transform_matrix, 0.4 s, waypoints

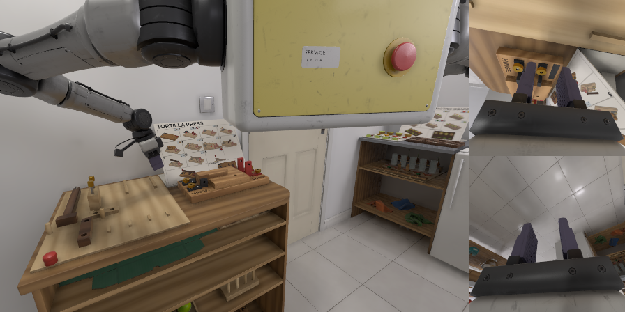R 390 -381 278, 1 0 -100, 100 -6 1, 35. L 446 364 138, 9 -25 -96, 94 35 0, 34. Base. Camera -349 197 367, 95 -15 -26, -16 -99 -2
right matrix: 0.061 0.998 0.006 0.390 0.998 -0.061 0.002 -0.381 0.003 0.006 -1.000 0.278; gripper: 0.035
left matrix: -0.340 0.936 0.094 0.446 0.902 0.353 -0.249 0.364 -0.266 0.001 -0.964 0.138; gripper: 0.034
base: 0.000 0.000 0.000

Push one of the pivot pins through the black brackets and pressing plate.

right matrix: 0.061 0.998 0.006 0.390 0.998 -0.061 0.001 -0.381 0.002 0.006 -1.000 0.277
left matrix: -0.322 0.934 0.157 0.409 0.838 0.358 -0.412 0.524 -0.441 -0.001 -0.898 0.145
